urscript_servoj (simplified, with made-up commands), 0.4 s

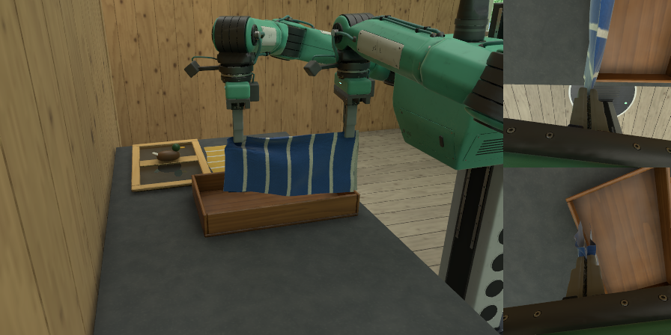R joints 105 -1 -91 57 -77 97 -111, 668 83 229, 0 0 -100, -18 -98 0, 2. L joints 108 39 -84 122 111 -97 75, 429 123 229, -1 1 -100, -18 -98 -1, 2. Torso joints 531. Base. Camera 861 939 522, -23 -89 -39, -97 26 -2
right: servoj([1.8245, -0.0172, -1.5864, 0.9984, -1.3453, 1.6855, -1.9305])
right: rq_move(250)
left: servoj([1.8773, 0.6763, -1.4733, 2.1375, 1.9344, -1.6908, 1.3133])
left: rq_move(250)
set_torso([0.531])
set_base([0.000, 0.000, 0.0000])

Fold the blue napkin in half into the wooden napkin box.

right: servoj([1.8185, -0.0104, -1.5798, 0.9947, -1.3577, 1.6881, -2.1069])
right: rq_move(255)
left: servoj([1.8883, 0.5595, -1.4896, 2.0909, 1.9346, -1.6507, 1.5403])
left: rq_move(255)
set_torso([0.532])
set_base([0.000, 0.000, 0.0001])
